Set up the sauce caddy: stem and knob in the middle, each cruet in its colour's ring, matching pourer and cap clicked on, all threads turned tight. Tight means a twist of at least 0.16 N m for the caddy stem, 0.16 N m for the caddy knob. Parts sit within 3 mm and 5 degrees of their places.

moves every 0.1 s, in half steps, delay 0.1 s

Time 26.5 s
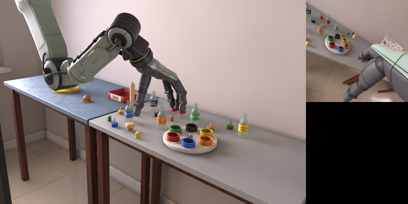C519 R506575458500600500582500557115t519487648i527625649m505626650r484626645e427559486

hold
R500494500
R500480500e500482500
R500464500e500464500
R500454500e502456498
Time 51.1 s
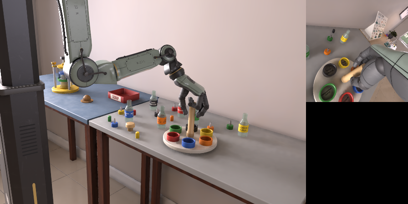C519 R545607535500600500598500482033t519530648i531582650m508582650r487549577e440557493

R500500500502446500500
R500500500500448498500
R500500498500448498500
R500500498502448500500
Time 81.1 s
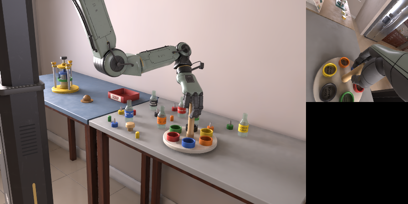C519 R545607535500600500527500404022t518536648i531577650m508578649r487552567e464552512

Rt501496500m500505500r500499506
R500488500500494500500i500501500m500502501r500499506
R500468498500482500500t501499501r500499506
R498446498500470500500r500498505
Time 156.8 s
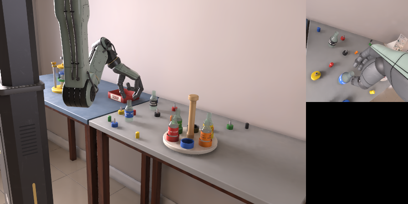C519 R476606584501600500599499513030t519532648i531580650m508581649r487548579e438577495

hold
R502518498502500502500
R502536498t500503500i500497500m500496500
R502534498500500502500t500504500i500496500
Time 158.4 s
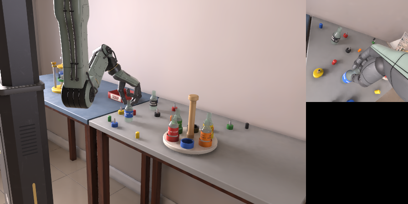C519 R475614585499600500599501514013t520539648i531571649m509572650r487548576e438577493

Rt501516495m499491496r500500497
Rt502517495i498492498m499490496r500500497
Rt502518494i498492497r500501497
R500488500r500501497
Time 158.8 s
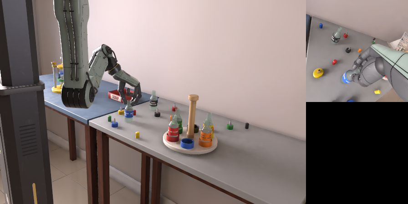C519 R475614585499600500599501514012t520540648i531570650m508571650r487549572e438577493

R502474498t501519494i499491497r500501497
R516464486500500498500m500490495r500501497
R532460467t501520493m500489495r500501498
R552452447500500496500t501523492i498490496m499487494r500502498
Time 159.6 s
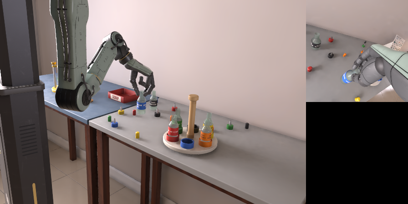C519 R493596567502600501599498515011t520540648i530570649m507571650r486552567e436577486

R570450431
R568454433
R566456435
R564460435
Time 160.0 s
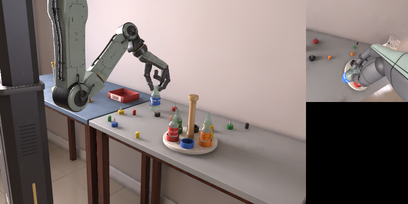C519 R508585552502600501599498516011t520540648i531569649m507571650r486552567e434577486

R562468432498502498500
R562472432
R560480430500502498500
R558492428
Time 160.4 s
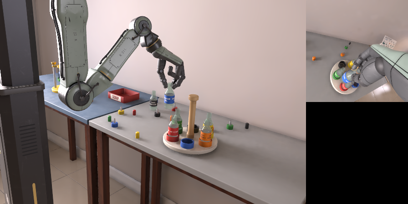C519 R522578537502600501599497515011t520540648i531569649m507571650r486552567e437577491

R556500428498502498500
R552520429498504500500
R547542435
R536570448
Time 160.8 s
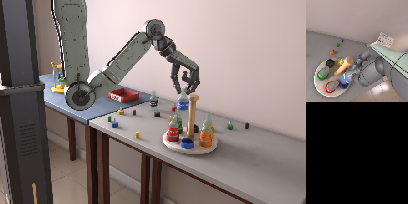C519 R534581521502600501599498513011t520540648i531569649m507571650r486552567e440577492

R524588464
R512586481
R503568494
R500538500
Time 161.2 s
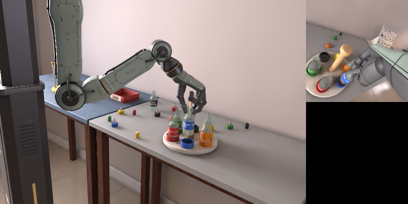C519 R539598514502600501599498513011t520540648i531569649m507571650r486552567e433577491

R498514502
hold
hold
R500506500498500500500
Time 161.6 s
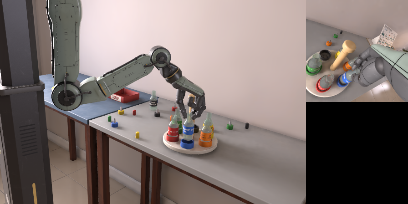C519 R539601514503600501599497513011t520540648i531569649m507571650r486552567e430577490

R500514502496500500500
R500524502496502500500
R500530500t501518494i498493497m500490495
R498528500t500506498i499498499m500497498
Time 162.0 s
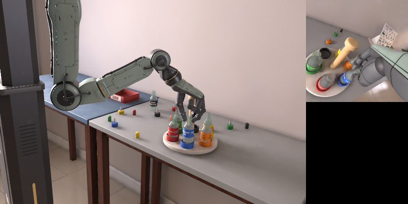C519 R539605514503600498599498512011t520540648i531569649m507571650r486552567e429577490

R500520500t500499500i500501500m500501500
R500510500
hold
R500500500t500499500i500501500m500501500
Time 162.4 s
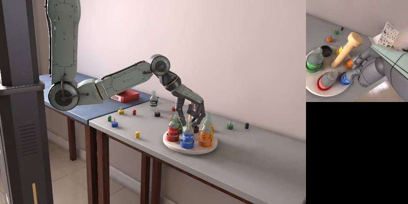C519 R539609514503600498599497512015t520538648i531571649m507573650r486552567e427577490

Rt500497500i500503500m500503500
Rt500494500i500507500m500507500r500498504
Rt500495500i500507500r500497507
Rt500498500m501503499r500497508
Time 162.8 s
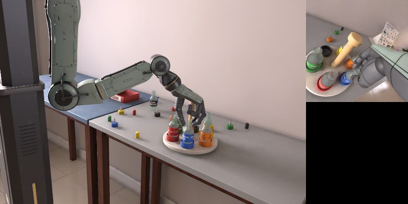C519 R539609514503600498599497512024t519534648i531576649m507578650r487550569e427577490

R500492500r500499507
R500474500m500499500r500500505
R494462501t500499500i499501500m500501500
R479460506500506502500r500500502
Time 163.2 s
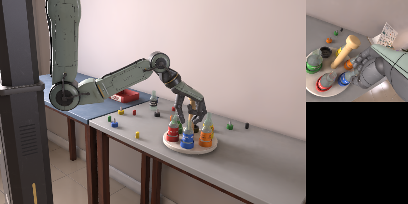C519 R539606514503600498599497512027t519533648i531579649m508579649r487549578e428577490

R458460517502510502500
R436454537502512502500
R428454554502508504500
R434468571502500504500
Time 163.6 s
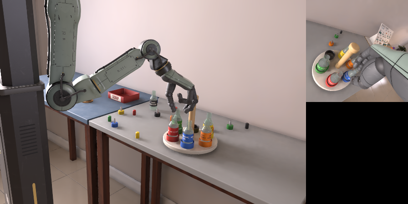C519 R528596520502600499600498505029t519532648i530580649m508580649r487549579e425577488

R445480582502492504500
R455490596502484504500
R464500607502478502500
R471508616502474502500
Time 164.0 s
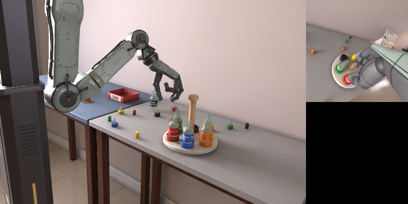C519 R516592539501600499599500513029t519532648i530580649m508580649r487549579e427577484

R477512620502470502500
R480516623502468500500
R484518623502470500500
R486518623502470502500
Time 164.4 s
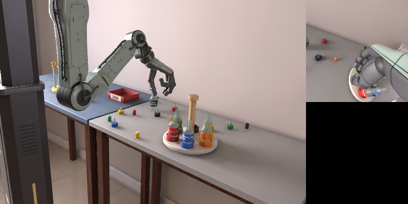C519 R511595565501600499594500534029t519532648i530580649m508580649r487549579e436577490

R488520623502472502500
R490522624502476500500
R490520624502478500500
R488520623502480500500
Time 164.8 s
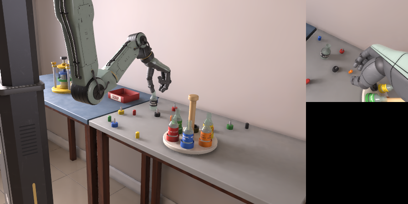C519 R508599592500600499586501551029t519532648i530580649m508580649r487549579e445577503

R489522621504484500500
R491522618504488500500
R492522612502490500500
R492520588502492500500
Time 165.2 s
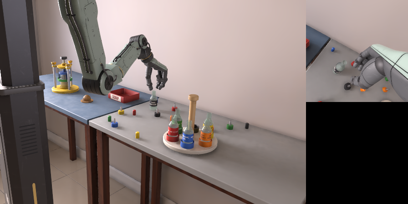C519 R506604618500600499580501560029t519532648i530580649m508580649r487549579e451573520

R496518556
R499512526
hold
hold
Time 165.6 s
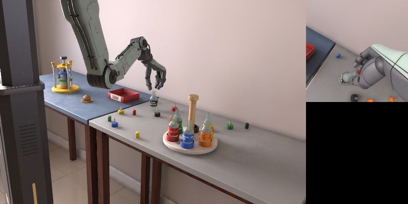C519 R505607629500600499578501562029t519532648i530580649m508580649r487549579e453569529

R500518500502500498500t500501500i500501500
R500534502t500504500i500497500m500496500
R498536500t500505500
R500526500m500496500
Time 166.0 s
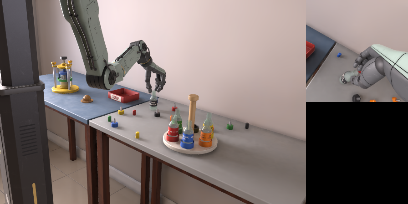C519 R505612629500600500578500562025t519534648i530579649m508578649r487549579e453570528

R500514500t500504500i500497500m500496500
Rt500503500m500496500
Rt500503500i500497500m500496500
Rt500499500i500497500m500501500
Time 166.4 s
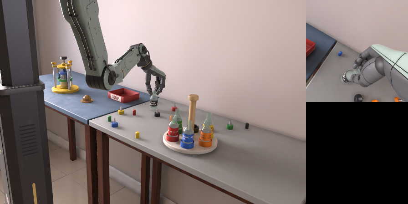C519 R505614629500600500578500562017t520538649i530575649m508574650r487549579e452570527

Ri500497501
Ri500497501
Ri500495500
Ri500493499
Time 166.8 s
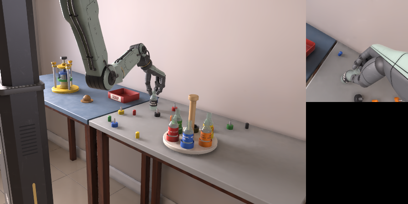C519 R505614629500600500578500562017t519537649i530572651m508575650r487549579e452570527

Rt500504499i500497499m500499500
Rt501510498i499497499m500496499r500500497
Rt502514496i499496498m500495498r500500496
Rt502512497i499494498
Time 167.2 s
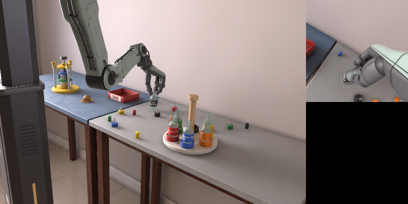C519 R505614629500600500578500562014t519539648i531570650m508573649r487549578e452570527

Rt502513496i499492497m499495498r500500497
R500498500t502515496i498491497m499494498r500500497
R500488500t502515495r500500497
R502474498t502515495i498490497m500493497r500501497
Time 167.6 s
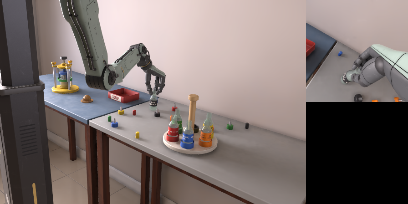C519 R505614629500600500578500562012t520541648i531570650m507573649r487549574e452570527

R514472483m500492497r500501497
R528474465502500498500t501516495i498489496r500501497
R547474439t501519494i498488496m500491496r500501497
R564468416502502498500t502521493i498487495m500490496
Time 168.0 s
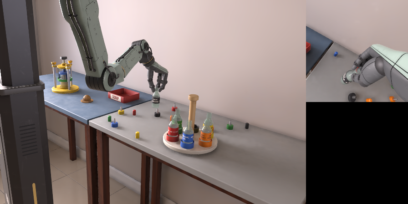C519 R509608623501600501578498562011t520541648i531569650m507573649r487550570e453571525

R569468405502504498500t502522492i497487495m500489495r500501498
R567472403500506498500r500501499
R560476398498512498500
R552480393498518498500
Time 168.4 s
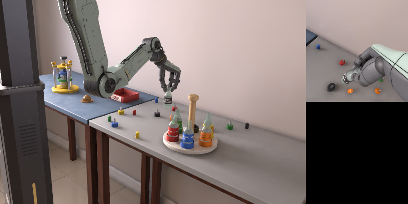C519 R524602602502600503580496559010t520541648i531568650m508573649r486551567e454574515

R550488391498516500500
R551494389498512500500
R553498389498510500500
R554500391
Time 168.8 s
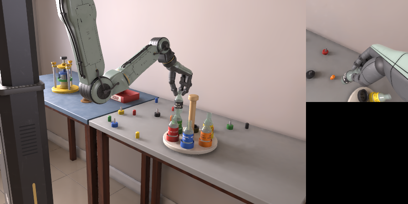C519 R536599578503600502586496550010t520541648i531568650m508573649r486551567e452576505

R554502397498504500500
R551506403498504500500
R538508428
R523510456
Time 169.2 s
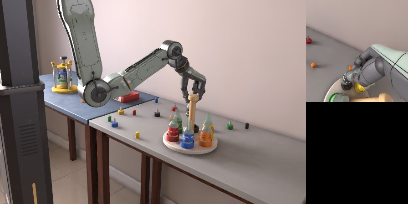C519 R547600555503600502588497548010t520541648i531568650m508573649r486551567e451576499

R510506481
R502502496500502498500
hold
hold
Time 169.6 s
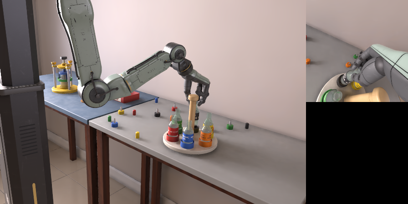C519 R549601552503600502588496547010t520541648i531568650m508573649r486551567e451576498

R500506500
R498514498502500500500
R498524498
R500530500t501517495i498491497m500492497
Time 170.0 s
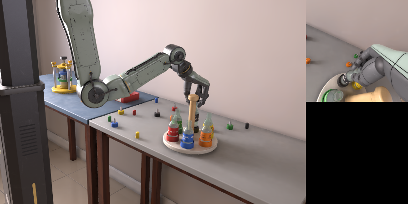C519 R549603551503600503588496547010t520541648i531568650m508573649r486551567e450577497

R500530500t500506499i499497499m500497499
R500522500t500499500i500501500m500501500
hold
R500502500i500501500m500501500
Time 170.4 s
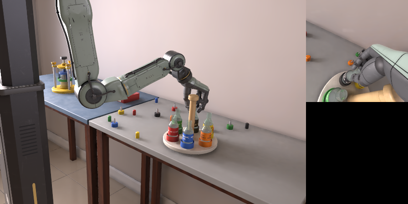C519 R549609551503600503588496547014t520539648i531570650m508574650r486551567e448577497

Rt500500499
Rt500498500i500503500m500503500
Rt500493500i500509500m500507500r500499503
Rt500493500i500511499m500508500r500498507
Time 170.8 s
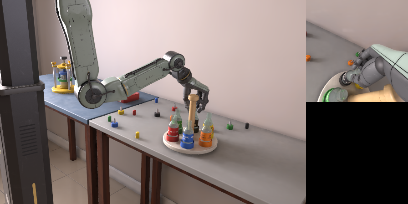C519 R549609551503600503588496547016t520538648i531571650m508576650r486551567e448577496

Rt500496500i500506499m500504500r500497508
R500494500i500502500m500499500r500498507
R500474500r500500505
R502460504500502500500
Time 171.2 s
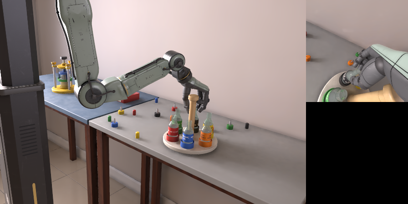C519 R549608551503600503588496547030t520532648i531581650m508581650r487548577e448577496

R511462511500508500500i500499500r500500502
R524472523498514502500t500496500i500503500m500504500
R540486537498524502500t500495500i500505500m500505500
R557504545498532502500
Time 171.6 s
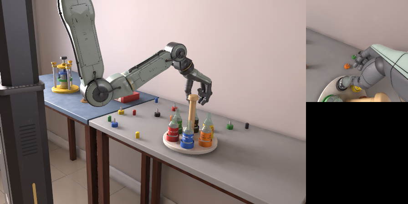C519 R553601555503600502592496540033t519530648i531582650m508582650r487548579e453576499

R568530542500534502500
R570556536500534502500
R561580527498530502500
R544586519500522502500
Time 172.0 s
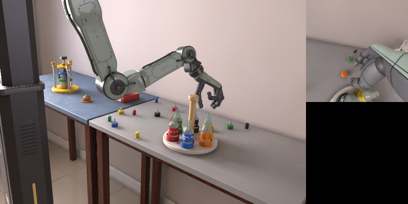C519 R567609564501600500599499515039t519528648i531585650m508585650r487548579e465572509

R525574509500512500500
R510552503500506498500
R500528498
R498508498
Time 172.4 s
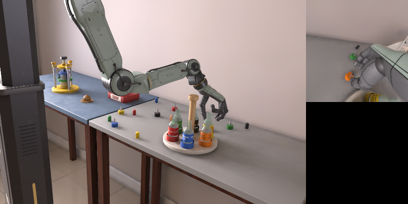C519 R572624566500600500600501506039t519528648i531585650m508585650r487548579e470570513

hold
hold
R500520500
R500536500500498500500t500501500i500498500m500499500
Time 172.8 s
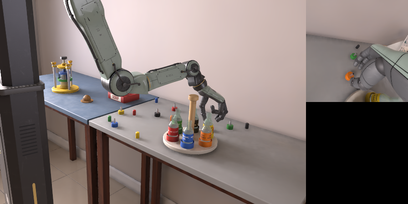C519 R572624566500600500600500506039t519528648i531585650m508585650r487548579e470570512

R498542500t500504500i500495500m500496500
R500538500
R500532500i500495500m500496500
R500522500t500503501i500495500m500496500
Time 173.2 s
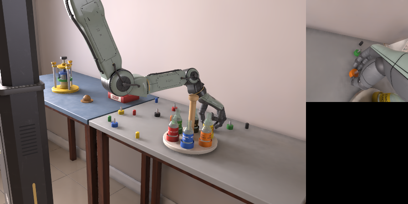C519 R572633566500600500600500507031t520531648i531581650m508582650r487548579e470570513

Ri500495500m500496500
R500502500t500503500i500495500m500496500
Rt500501500i500495500m500495500
Rt500507498i499497499m500498499
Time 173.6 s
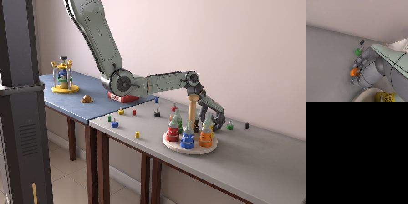C519 R572635566500600500600500507025t520532649i531575650m508577650r487548579e470570513

Rt502521494i498492497m500493497r500501497
Rt503534488i497486495m500487494r500500496
Rt504536486i497483494m499484493
Ri497482494m499483493r500500497
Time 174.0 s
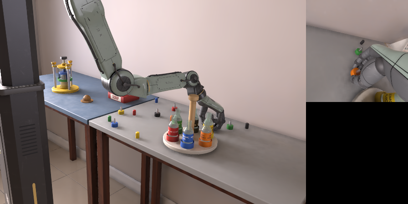C519 R572635566500600500600500507021t520536648i530575650m508577649r487549576e470570513

R500496500t503534487i498481493r500500497
R500476498i498481493r500500497
R498452496r500501497
R498424484500498498500r500501497
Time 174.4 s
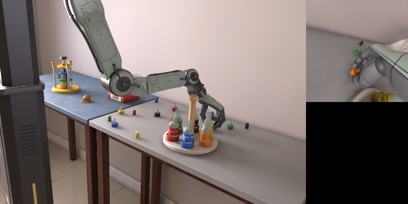C519 R572632565500600500600500507020t520536648i531574650m507576649r487549573e470570512

R496404467500494496500
R495400451500490498500r500501497
R495408435500488498500
R495420419500486500500
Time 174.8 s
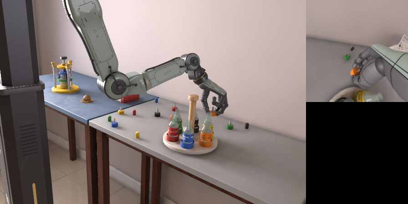C519 R571611557503600501599497512020t520536648i531574650m507576649r487550569e467572508

R490432406500488500500r500502499
R481454399500490500500
R471474394498492502500
R459492399
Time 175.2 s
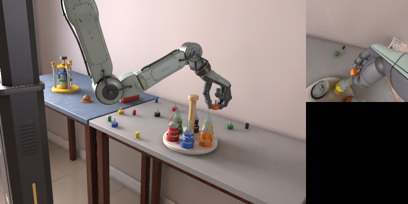C519 R568599536504600502598496521020t520536648i531574650m507576649r487552568e463574501

R449506412
R456516439
R472518465
R488512485
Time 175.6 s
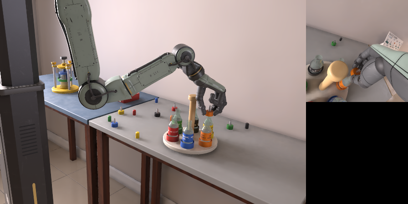C519 R559600520503600501598497522020t520536648i531574650m507576649r487552568e451577494

R496506496
hold
R500500500
R500500500
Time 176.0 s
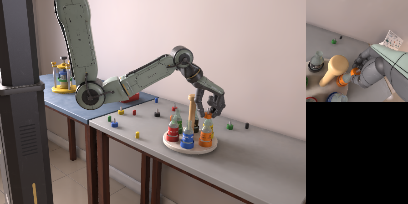C519 R558601519503600501598497522020t520536648i531574650m507576649r487552568e449577494

R500506500502500502500
R500514500502500504500
R500522500
R500528500
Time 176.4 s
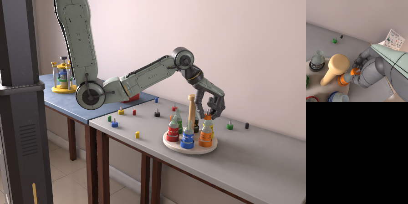C519 R558603519501600501598499522020t520536648i531574650m507576649r487552568e449577494

R500536500
R500538500
R498534500
Rt503527491i497487496m500489496
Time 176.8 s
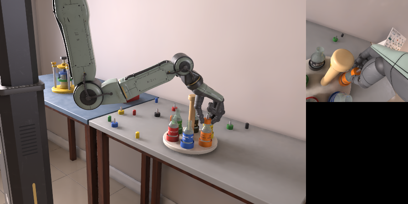C519 R558608519502600502598498522020t519536648i532574649m507575649r487552568e448577493

R498510500t501509498i499496499m500496499
R498494500t501500500i500501500m500500501
R498492500t501499500m500501500
Ri500501500
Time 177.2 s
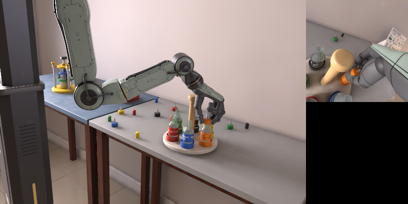C519 R558607519501600501598499522023t520534649i532575650m507577650r487552568e448577493

Rt500500499m500501500
Rt500498500i500503500m500503500
Rt500494500i499508500m500507500r500498503
Ri499508500m501507500r500497507
